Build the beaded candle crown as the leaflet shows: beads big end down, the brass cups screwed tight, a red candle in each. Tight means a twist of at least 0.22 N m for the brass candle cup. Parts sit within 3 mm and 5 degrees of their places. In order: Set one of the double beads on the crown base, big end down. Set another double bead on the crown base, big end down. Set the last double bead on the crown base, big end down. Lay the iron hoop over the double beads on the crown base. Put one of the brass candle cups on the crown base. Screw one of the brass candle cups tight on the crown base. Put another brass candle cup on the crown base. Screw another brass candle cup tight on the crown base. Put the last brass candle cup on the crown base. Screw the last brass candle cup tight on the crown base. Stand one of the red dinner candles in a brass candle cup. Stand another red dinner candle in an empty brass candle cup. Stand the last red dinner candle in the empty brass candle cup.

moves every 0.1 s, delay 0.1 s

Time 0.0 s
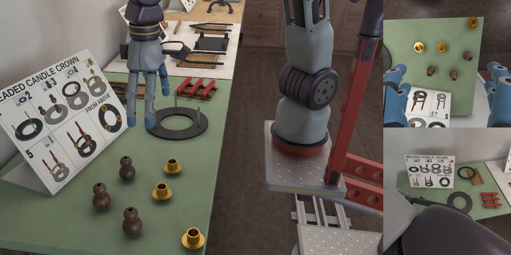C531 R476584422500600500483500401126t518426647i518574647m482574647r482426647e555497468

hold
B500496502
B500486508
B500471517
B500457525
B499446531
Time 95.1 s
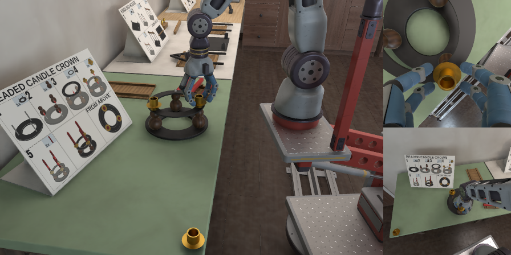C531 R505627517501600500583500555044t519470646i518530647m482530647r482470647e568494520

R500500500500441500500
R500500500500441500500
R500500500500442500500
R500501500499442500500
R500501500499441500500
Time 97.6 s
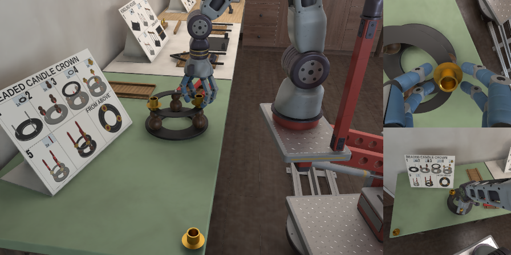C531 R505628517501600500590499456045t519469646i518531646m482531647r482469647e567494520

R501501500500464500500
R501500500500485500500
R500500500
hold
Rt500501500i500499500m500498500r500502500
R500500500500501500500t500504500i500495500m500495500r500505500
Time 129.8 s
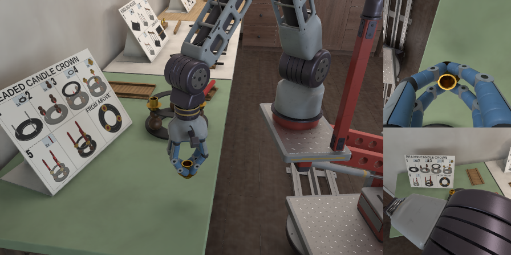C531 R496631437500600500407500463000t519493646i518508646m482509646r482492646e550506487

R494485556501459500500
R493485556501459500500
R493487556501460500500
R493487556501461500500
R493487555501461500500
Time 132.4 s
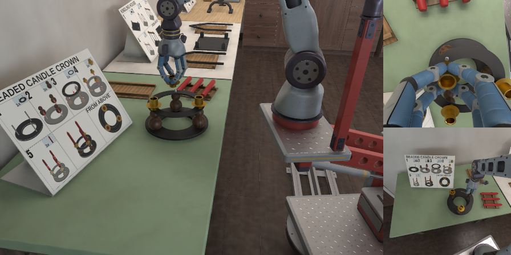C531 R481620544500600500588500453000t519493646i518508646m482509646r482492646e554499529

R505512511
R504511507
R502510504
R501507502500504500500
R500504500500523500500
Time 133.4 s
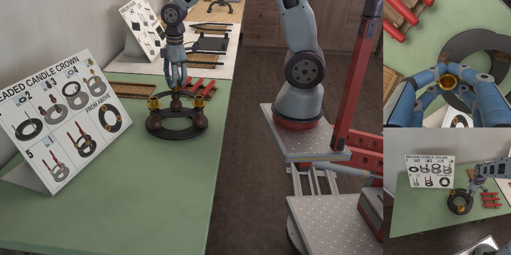C531 R484626548499600500534500406000t519493646i518508646m482509646r482492646e552500531

R499501500501560500500
R499501500500560500500
R499501500500560501500
R499501500500560501500
R499500501500560500500
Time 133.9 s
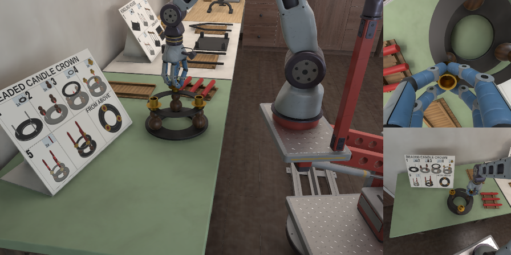C531 R484627548500600502428501431000t519493646i518508646m482509646r482492646e551500531

R499501501500560500500
R499501501501560500500
R499501501501560500500
R499501501500560500500
R500501501500560501500
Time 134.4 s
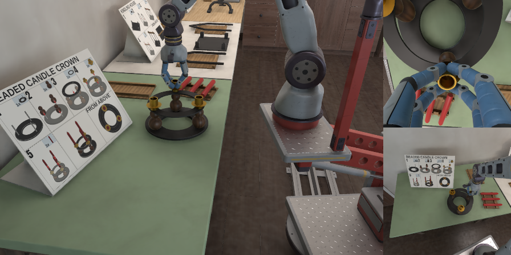C531 R483627548502600502404502528000t519492646i518507646m482508646r482492646e550500531

R500501501500560500500i500494498r500506498
R500501501500560500500
R500501501500560500500
R500501501501560500500
R500501501501560500500
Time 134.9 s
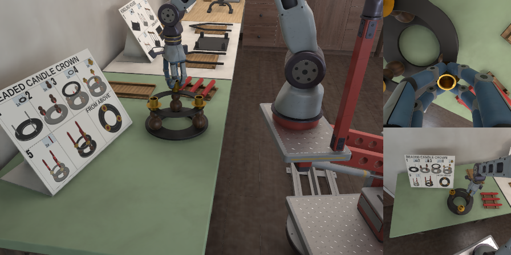C531 R483627548502600499466501594000t519492646i518507646m482508646r482492646e550500531

R500501500500560500500
R500500500500560500500
R500501500500560500500
R500501500501560500500
R500501500501560500500
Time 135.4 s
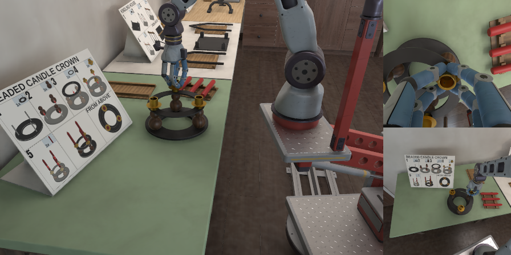C531 R483627548501600498573501569000t519492646i518506646m482509646r482492646e550500532

R500501500500560500500
R500501500500556500500
R500501500500536500500
R500500500500515500500
hold
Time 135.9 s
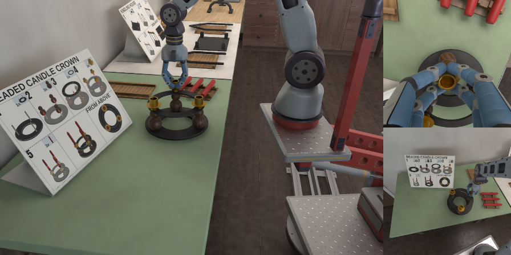C531 R484627548500600498600500491000t519492646i518506646m482509646r482492646e551500532

hold
R499501500501498500500t500504499
R499501500501496500500t500497499i500502499m500500499r500499499
R500501500501491499500t500486501i500514501m500512501r500487501
R500501500501483499500t500478501i500522501m500520501r500478501
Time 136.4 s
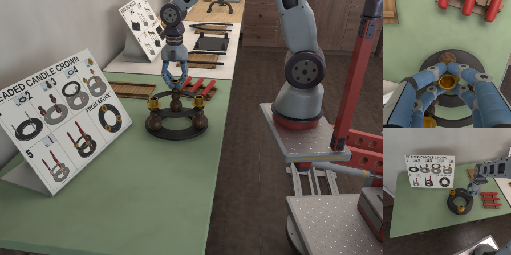C531 R483627548500600499600500493000t519492646i518508646m482509646r482492646e551500531

R500501500501467500500i500521501m500520501r500479501
R500500500500452500500t500490500r500488500
R500500500500443500500m500506499
R500500500500442500500i500501500
R500500500500442500500m500500499
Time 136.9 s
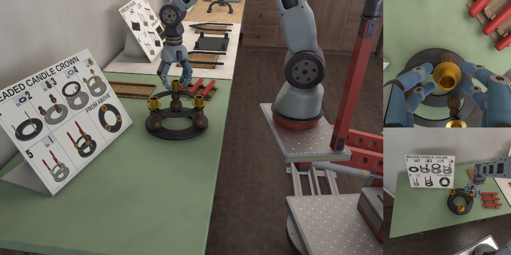C531 R483627548501600500579500562045t519469647i518531647m482531647r482470647e551500531

R500500500500441500500
R500500500499441500500
R500500500499441500500m500500501
R500501501500442500500
R500500500500442500500
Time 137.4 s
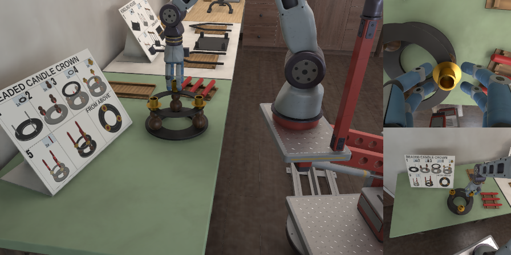C531 R483627548501600499488501599045t519469647i518530647m482531647r482469647e550500531

R500500500500441500500
R500500500500441500500
R500501500500442500500
R500501500500442500500
R500501500500441500500
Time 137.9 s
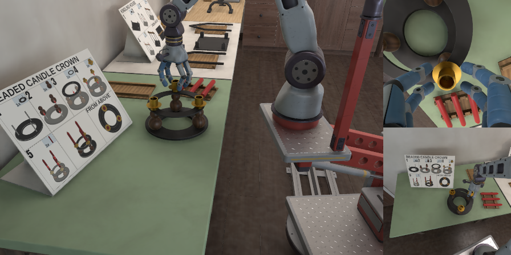C531 R483627548500600500413500550045t519469647i518530647m482531647r482469647e550500531

R500500500500441499500
R500500500500441499500
R500500500500442500500
R500501500499442500500
R500501500500442500500
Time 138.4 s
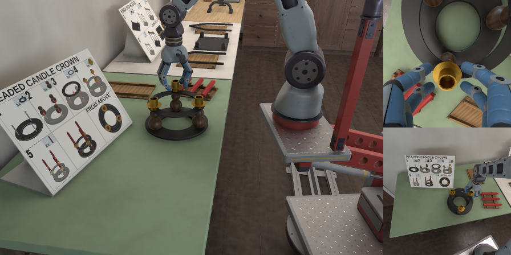C531 R483627548500600500418500443045t519469647i518530647m482531647r482469647e550500531

R500501500500441500500
R500500500500441500500
R499501500500441499500
R500501500500442500500
R500501500500442500500
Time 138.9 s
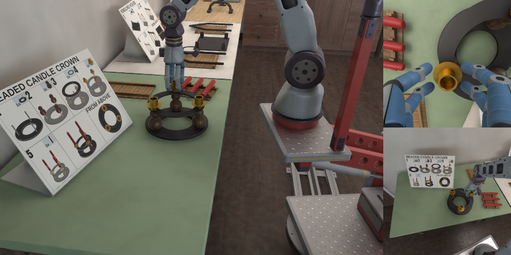C531 R483628548501600500497500400045t519469647i518530647m482531647r482469647e550500531

R500500500500441500500
R500501500500441500500
R500501500500445500500
R500501500500464500500
hold
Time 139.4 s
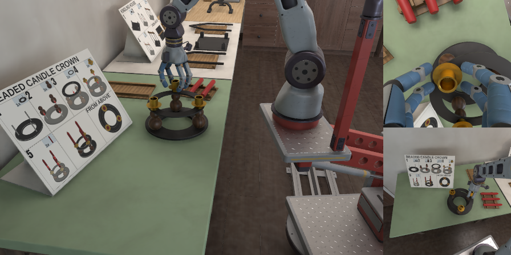C531 R483628548500600500587500451045t519469647i518530647m482531647r482469647e550500531

hold
hold
R500499500500501500500t500505500i500496500m500496500r500504500
R500499500500502500500t500506500i500494500m500494500r500505500
R500500501500504500500t500506500i500494500m500494500r500505500
R500500501500507500500t500506500i500494500m500494500r500505500
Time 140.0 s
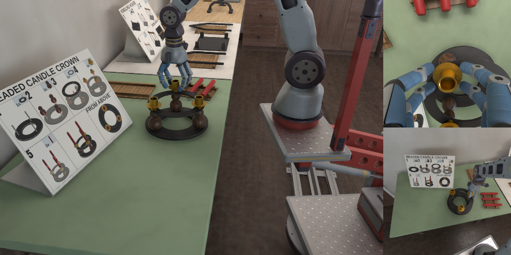C531 R483628548500600500589500454036t519474647i518526647m482527647r482473647e550500531

R500500500500515500500t500506500i500499500m500499500r500505500
R500500500500525500500t500502499i500497499m500496499r500502499
R500501500500540500500t500504498i500492497m500490497r500506498
R500501500500553500500t500505498i500490497m500489497r500507498
R500501500500560500500t500506498i500491498m500490497r500508498
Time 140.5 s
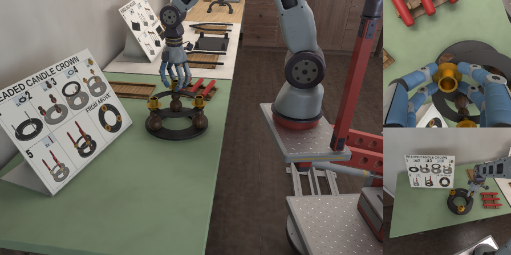C531 R484628548500600500560500420026t519480646i518522646m482523646r482478646e550500531

R500502500500562500500t500505499i500490498m500490498r500509498
R500502500500562500500t500505498i500489497m500489497r500510497
R499502500500562500500t500506498i500488496m500487496r500512496
R499502501500562500500i500487496
R499502501500562500500
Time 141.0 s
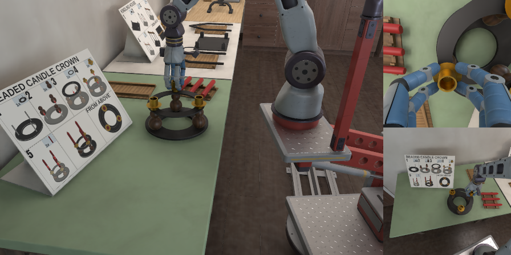C531 R484628548500600500458500409023t519482646i518521646m482521646r482478646e550500531

R499502501500562500500t499507498
R499502501501562500500
R499502501501562500500
R500502501500561500500
R500502502500561500500
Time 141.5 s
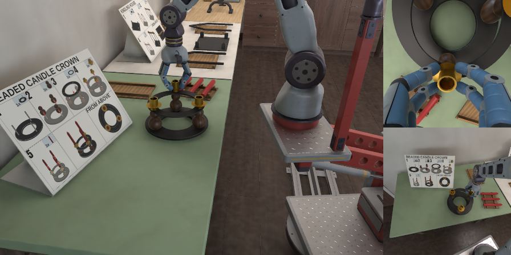C531 R483628548500600500401500484022t519482646i518521646m482521646r482478646e550500531

R500502502500562500500
R500502501500562500500
R501502501500562500500
R501502501501562500500
R501502501501562500500
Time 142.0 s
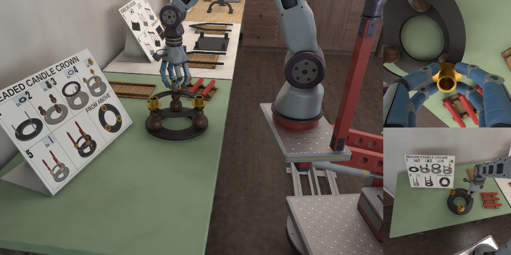C531 R483628548500600499449501586022t519482646i518520646m482521646r482478646e550500531

R501502501500562500500
R501502501500562500500
R500502501501562499500
R500502500501561499500
R500502500500562500500
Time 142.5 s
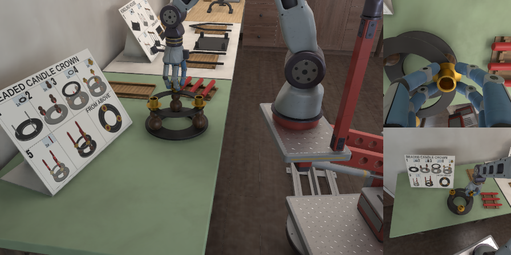C531 R483628548501600500552500586022t519482646i518520646m482521646r482478646e550500531

R500502500500562500500
R500502500500562500500
R500502500501558499500
R500502500500538500500
R499502501500515500500
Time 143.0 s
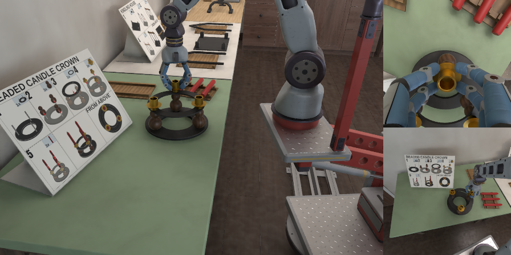C531 R484628548501600500600499499022t519482646i518520646m482521646r482478646e550500531

hold
hold
R500502500500498500500i500488496
R500502500500496500500t500502499i500493498m500493498r500508498
R500502500500491500500t500494500i500503500m500502500r500499500
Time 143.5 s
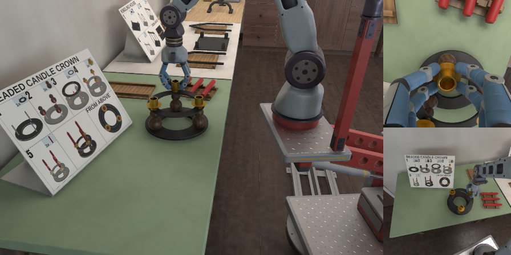C531 R484628548500600500600500494022t519482646i518520646m482521646r482478646e550500531

R500502501500483500500t500488501i500509501m500509501r500492501
R500502501500466500500t500487501i500511501m500510501r500491501
R500502500500451500500i500510501m500511501r500490501
R500500500500443500500t500498500i500504500m500504500r500496500
R500499500500441500500m500501500r500499500
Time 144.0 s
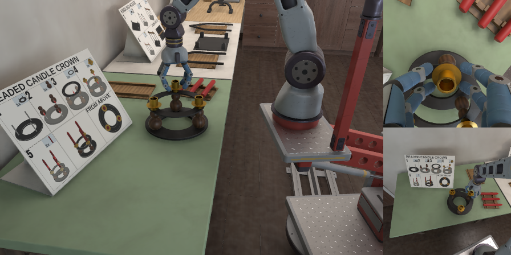C531 R484629548500600500589500546046t519469647i518531647m482531647r482469647e550500532

R500500500500441500500m500499500r500501500
R499500500500441500500i500499500
R500500500500442500500
R500500500500442500500
R500500500500441500500
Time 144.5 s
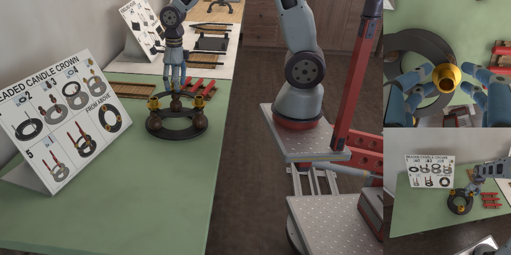C531 R484628548500600500506500600045t519469647i518530647m482531647r482469647e550500531

R500500500500441499500
R500500500500441499500
R500500500499442500500
R500500500499442500500
R500500500500442500500
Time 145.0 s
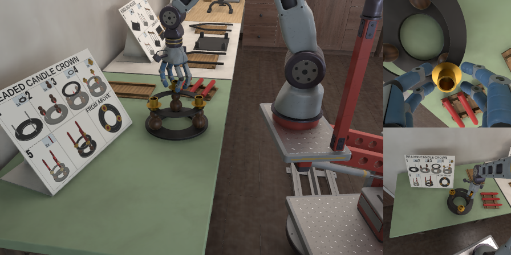C531 R484628548501600500417501556045t519469647i518530647m482531647r482469647e550500532

R500500500500441500500
R500500500500441500500
R500500500500441500500
R500500500500441500500
R500500500500442500500
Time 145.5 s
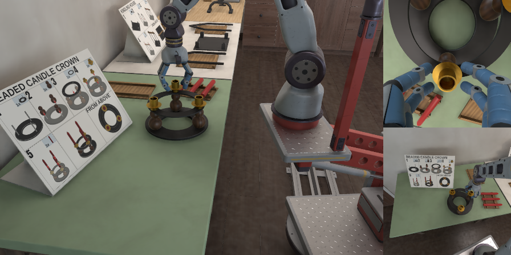C531 R484628548500600500409500458045t519469647i518530647m482531647r482469647e550500531

R500500500500442499500
R500500500500441499500
R500500500500441500500
R500500500500441500500
R500500500500442500500
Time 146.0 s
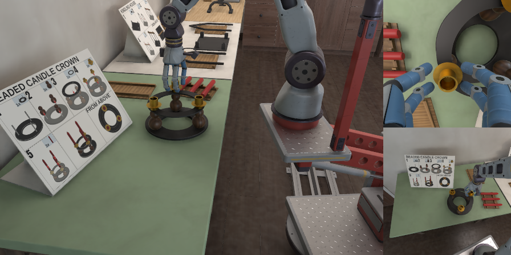C531 R484628548500600500490500401045t519469647i518530647m482531647r482469647e550500531

R500500500500442500500
R500500500500442500500
R500500500500441500500
R500500500500445500500
R500500500500464500500
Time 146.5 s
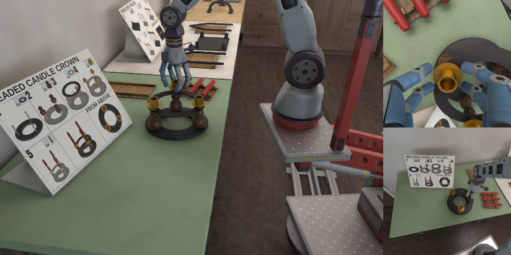C531 R484628548500600500580500440045t519469647i518530647m482531647r482469647e550500531

R500500500500485500500
hold
R500500500
Rt500502500i500498500m500498500r500502500
R500500500500502500500t500505500i500494500m500495500r500505500
R500500500500503500500m500495500r500505500
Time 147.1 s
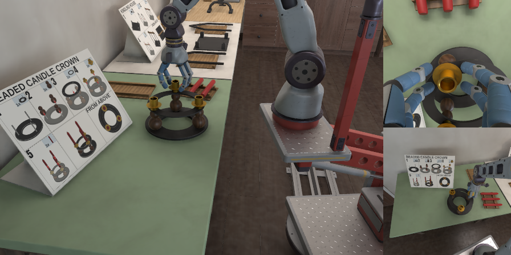C531 R484628548500600500591500458043t519470647i518529647m482530647r482470647e550500531

R500500500500504500500t500505500i500494500m500495500r500505500
R499500500500506500500t500505500i500494500m500495500r500505500
R499500500500514500500t500505500i500499500m500499500r500505500
R499500500500525500500t500505500r500500499
R500501500500541500500t500502499i500494498m500494498r500503499
